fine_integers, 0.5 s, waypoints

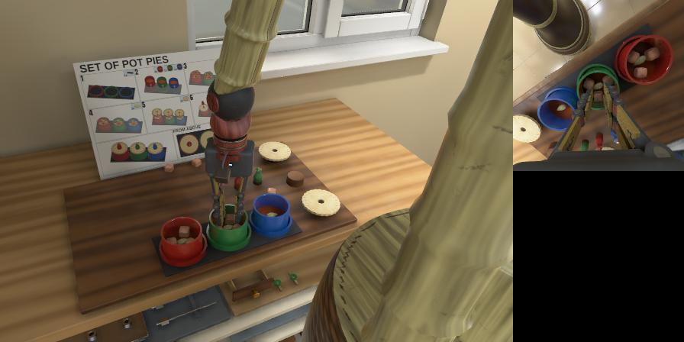R 482 150 72, 0 0 -100, 41 91 0, 23. Base. Camera -113 337 651, 74 -31 -59, -34 -94 6
48214,14980,7216,6566,30680,-26,2316,0,0,0

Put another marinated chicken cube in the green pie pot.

49145,15303,13019,5815,30833,7,3343,23,16,0
